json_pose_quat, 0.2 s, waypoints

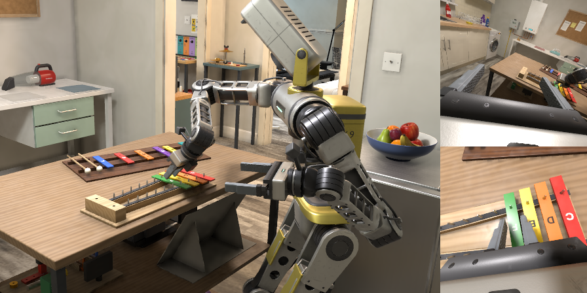R 429 -187 905, 46 -45 -76, -69 -72 0, 28. L 277 341 1091, 91 -42 -7, -41 -91 8, 110. Base. Camera 440 1417 1492, -10 -95 -29, -99 10 4
{"right": {"position": [0.429, -0.187, 0.905], "rotation": [0.129, 0.871, -0.350, 0.319], "gripper": 0.028}, "left": {"position": [0.277, 0.341, 1.091], "rotation": [0.174, 0.720, -0.128, 0.659], "gripper": 0.110}, "base": [0.000, 0.000, 0.000]}

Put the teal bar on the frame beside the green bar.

{"right": {"position": [0.424, -0.217, 0.927], "rotation": [0.131, 0.870, -0.358, 0.314]}, "left": {"position": [0.277, 0.340, 1.091]}}
